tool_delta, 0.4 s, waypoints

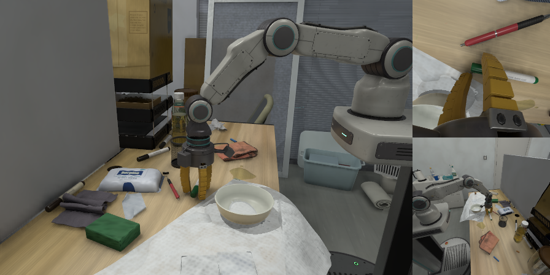R -16 417 731, 0 100 0, -32 0 95, 41. Camera 425, 1 32 95, 100 -2 0

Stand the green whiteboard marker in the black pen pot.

R500500502500500500499
